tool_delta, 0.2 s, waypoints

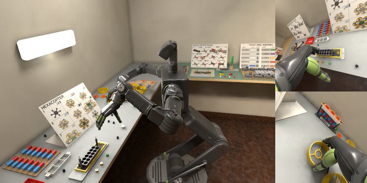R -269 747 1564, -1 100 -1, -97 0 23, 95, tips 15 -6 125, 21 105 124, 4 102 125, -12 98 122, -28 96 107. L -199 581 937, 0 100 1, 96 -1 28, 96, tips 15 12 123, 21 -106 124, 4 -106 125, -13 -107 122, -28 -104 102. Base. Camera 1590, -3 39 92, 100 8 0

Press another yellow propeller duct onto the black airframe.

R500500501500500500485t500528503i500480504m500482499r500496500l500499500 L500500500 B500500500
